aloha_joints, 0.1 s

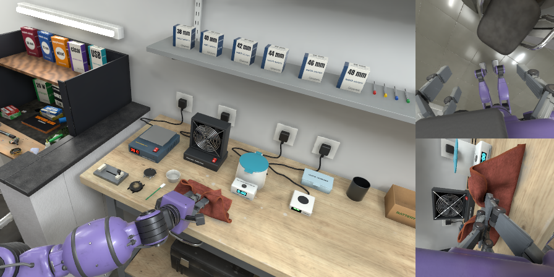R joints -24 70 102 28 102 -55 -142, 117 -1045 930, 61 -69 -40, -27 30 -92, 0. L joints 136 51 -49 109 -67 116 -84, 488 -7 974, 0 0 -100, 0 -100 0, 128. Torso joints 183. Camera -479 -805 1621, 75 -32 -58, -33 -94 9
[2.382, 0.896, -0.858, 1.911, -1.175, 2.017, -1.458, 1.00, -0.425, 1.217, 1.775, 0.481, 1.781, -0.964, -2.486, 0.00, 0.183]

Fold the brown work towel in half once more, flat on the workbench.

[2.382, 0.897, -0.858, 1.912, -1.175, 2.017, -1.458, 1.00, -0.430, 1.228, 1.775, 0.471, 1.778, -0.956, -2.477, 0.31, 0.183]
